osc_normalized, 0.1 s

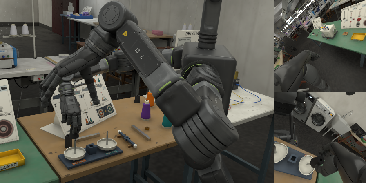R 479 10 155, 0 0 -100, -58 81 0, 25, tips 14 25 124, 24 65 126, 6 66 125, -10 43 56, -22 42 51. L 333 433 452, 0 -1 -100, -96 -29 1, 96, tips 15 12 123, 21 -106 124, 4 -106 125, -13 -107 122, -28 -104 102. Base. Camera 93 1070 711, 12 -94 -32, -99 -15 7

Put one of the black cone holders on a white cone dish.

[-0.007, 0.002, -0.013, -0.008, 0.021, 0.000, 0.78, 0.000, 0.000, 0.000, 0.000, 0.000, 0.000, 0.000, 0.000, 0.000, 0.000, 0.000, 0.000, 0.000, 0.000, 0.000, 0.000, 0.000, 0.000, 0.000, 0.000, 0.000, -1.00, 0.000, 0.000, 0.000, 0.000, 0.000, 0.000, 0.000, 0.000, 0.000, 0.000, 0.000, 0.000, 0.000, 0.000, 0.000, 0.000, 0.000, 0.000]
